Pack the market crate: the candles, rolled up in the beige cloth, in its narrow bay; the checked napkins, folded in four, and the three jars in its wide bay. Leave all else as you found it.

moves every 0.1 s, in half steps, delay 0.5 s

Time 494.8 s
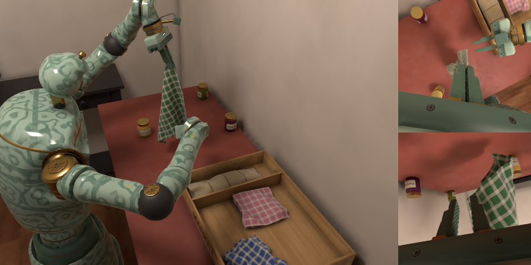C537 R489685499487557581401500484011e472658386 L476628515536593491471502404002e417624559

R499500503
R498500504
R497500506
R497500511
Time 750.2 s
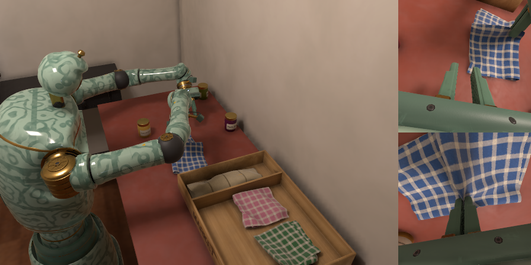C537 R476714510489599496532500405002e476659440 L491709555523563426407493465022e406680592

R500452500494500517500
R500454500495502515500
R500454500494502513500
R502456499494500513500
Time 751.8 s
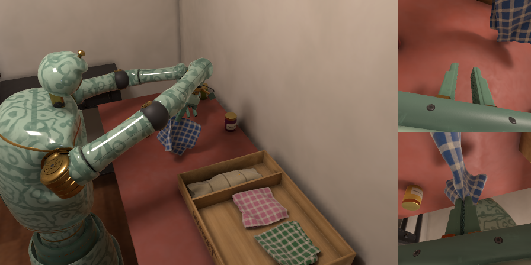C537 R477680510457589485532500405002e465641456 L491709555523563425407493465022e406680592

hold
R499498498
hold
R498498497
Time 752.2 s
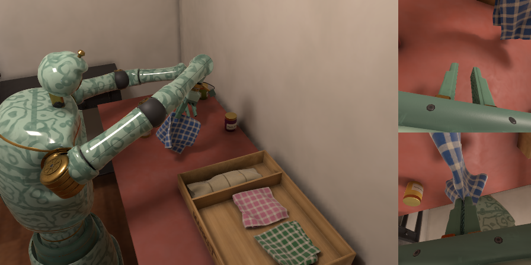C537 R477678510456588485532500405002e463639458 L491709555523563426407493465022e406680592

hold
R499498498
hold
hold
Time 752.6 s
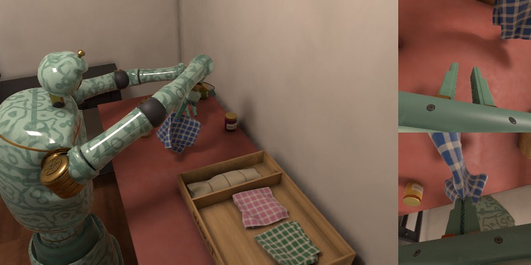C537 R477678510456588485532500405002e463639458 L491709555523563426407493465022e406680592

hold
hold
hold
hold
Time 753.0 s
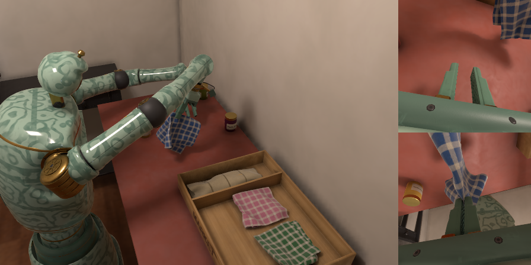C537 R477677510456588485532500405002e463639457 L491709555523563426407493465022e406680592

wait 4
R500496496510500506500
R498492492522500510500
R500492488529500513500
R498490489529500513500
R498490492529500513500
R498490492528500512500
R499490491528500512500
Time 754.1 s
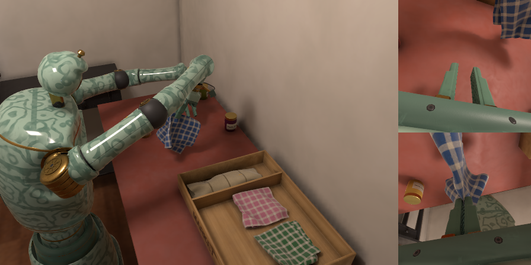C537 R477677510454588489533505406002e464639456 L491709555523562425407493465022e406680592

R501490490529500513500
R499490491529498513500
R498490492529498513500
R496490493530498512500
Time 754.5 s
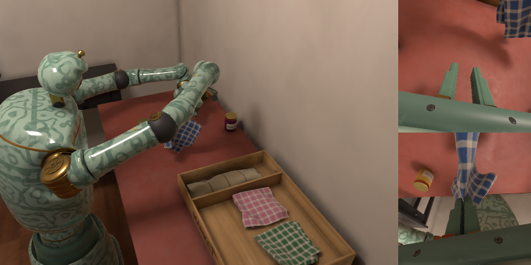C537 R477675508446584506531527409002e471643443 L491709555523562425407493465022e406680592

R498492492531498514500e515548459
R498492492531498514500e513550462
R499492494530498512500
R499490494530498512500
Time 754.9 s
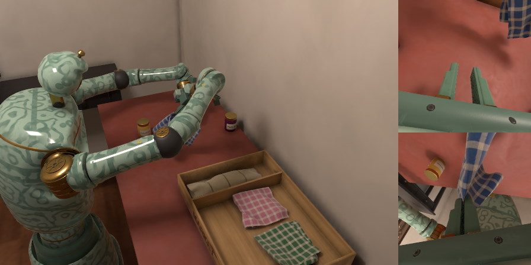C537 R477673506439575524528550418002e477650431 L491709555523563426407493465022e406680592

R496492493528498512500
R497496495517500509500
hold
R500498500501500502500
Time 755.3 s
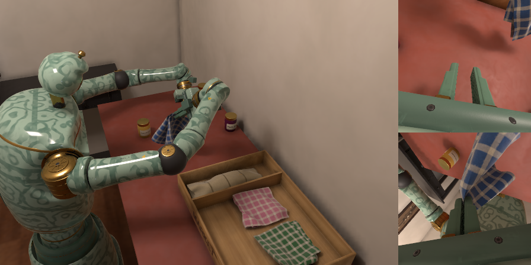C537 R477672505433564537524567430002e479657425 L491709555523563426407493465022e406681593

hold
hold
R497500499
hold
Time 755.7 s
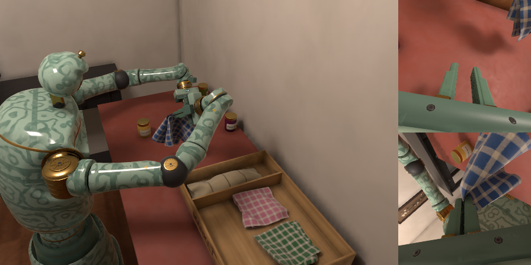C537 R477671503429553546520578441002e480664420 L491709555523563426407493465022e406681593

hold
hold
hold
hold
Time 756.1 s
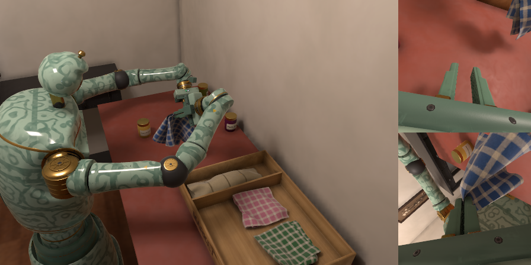C537 R477670504428552546520579441002e480665420 L491709555523563426407493465022e406681593

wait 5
R499492487494498494500
R501488474489496490500
R501484467486496487500
R500484465485496486500
R503486466485496486500
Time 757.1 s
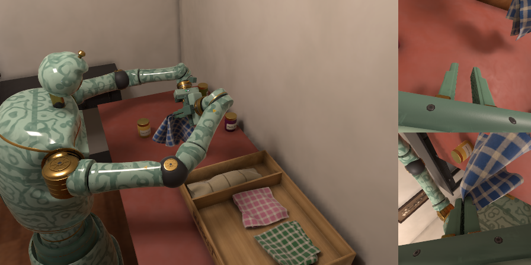C537 R477671504428552546520579441002e480665420 L491709555523563426407493465022e406681593

R501486467485494486500
R501486467483494487500
R501484467483496487500
R501484467486496487500
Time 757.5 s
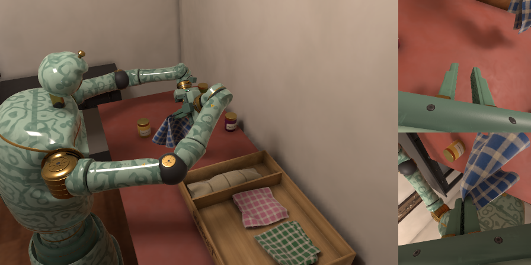C537 R477668498432562539527571435002e479658417 L491709555523563425407493465022e406681593

R502486464486494487500
R509490460485488486500
R517492458486484485500
R520492456486480485500
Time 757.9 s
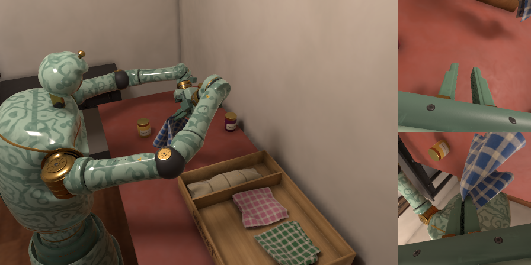C537 R477666492436571530535561429002e478653416 L491709555523562425407493465022e406681593

R522494455486480485500
R521492453485480483500
R521492453485480483500
R522492455488478484500
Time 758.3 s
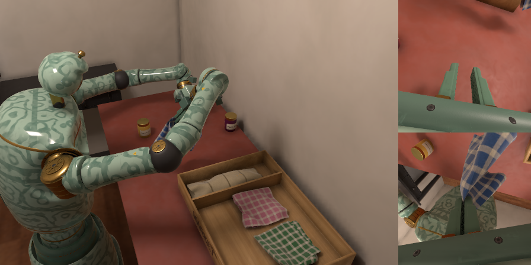C537 R479663483443580517547549426002e476643414 L491709555523562425407493465022e406681593

R522494455486478485500
R521494453486480485500
R523492452486480485500
R529496458490478487500
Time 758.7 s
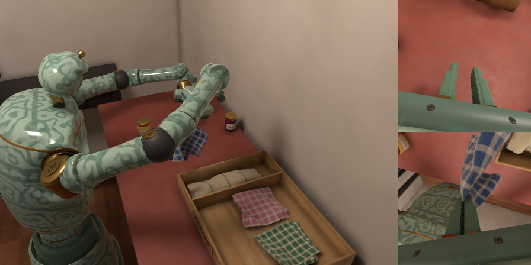C537 R484662473451587502561536430002e472633414 L491709555523562425407493465022e406681593

R534498464491476489500
R539500463492476491500
R539498463493476492500
R538498462493476492500
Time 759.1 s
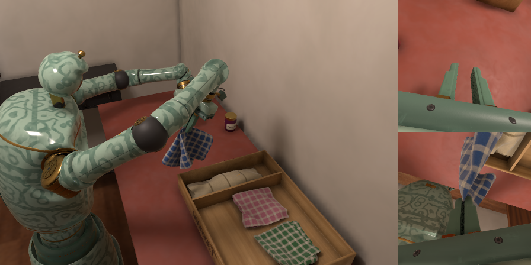C537 R489661464461591488574523437002e467625414 L491709555523562425407493465022e406681593

R539498463491476493500
R539500463490474492500
R539500463492474491500
R537500464493476492500
